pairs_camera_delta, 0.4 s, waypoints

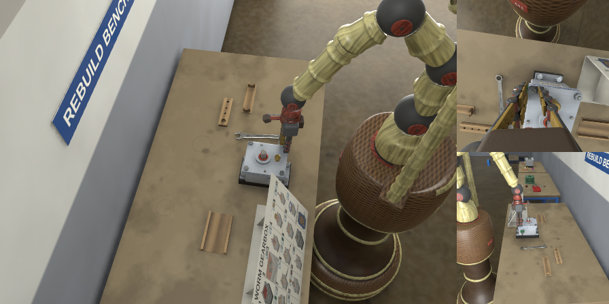R 216 -26 1558, 3 53 85, 0 85 -53, 25. Base. Camera 1465, -4 -53 -85

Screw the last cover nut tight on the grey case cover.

position x=-1 y=+0 z=+1 rotation rx=-1.1 ry=-16.1 rz=-25.9 | base forward=+0 left=+0 turn_left=+0.0
